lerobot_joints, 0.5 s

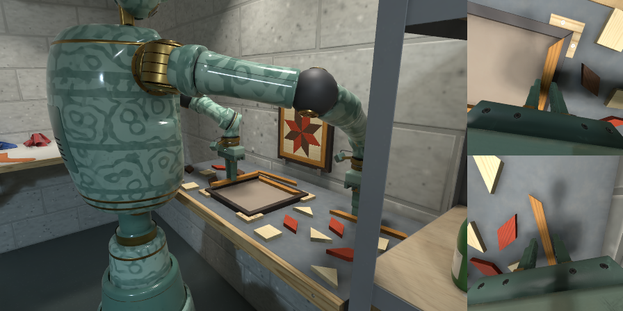R joints 80 55 -105 68 -108 74 -103, 497 -452 901, 0 0 -100, 100 10 0, 31. L joints 76 9 -102 96 98 -93 119, 360 -18 910, 0 0 -100, 0 100 0, 19. Torso joints 413. Base. Camera -226 -869 1275, 55 79 -26, 81 -58 -2
{"right_j1.pos": 80.3, "right_j2.pos": 55.2, "right_j3.pos": -104.5, "right_j4.pos": 67.8, "right_j5.pos": -108.3, "right_j6.pos": 74.2, "right_j7.pos": -103.2, "right_grip.pos": 28, "left_j1.pos": 75.9, "left_j2.pos": 8.9, "left_j3.pos": -102.3, "left_j4.pos": 96.4, "left_j5.pos": 97.8, "left_j6.pos": -92.7, "left_j7.pos": 119.3, "left_grip.pos": 17, "t1.pos": 412.5, "forward.pos": 0.0, "left.pos": 0.0, "turn_left.pos": 0.0}

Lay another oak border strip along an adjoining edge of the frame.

{"right_j1.pos": 79.5, "right_j2.pos": 54.6, "right_j3.pos": -104.4, "right_j4.pos": 66.8, "right_j5.pos": -108.0, "right_j6.pos": 73.5, "right_j7.pos": -103.2, "right_grip.pos": 28, "left_j1.pos": 75.2, "left_j2.pos": 8.9, "left_j3.pos": -102.3, "left_j4.pos": 95.5, "left_j5.pos": 97.2, "left_j6.pos": -92.3, "left_j7.pos": 117.9, "left_grip.pos": 14, "t1.pos": 412.5, "forward.pos": 0.2, "left.pos": 0.1, "turn_left.pos": 0.0}
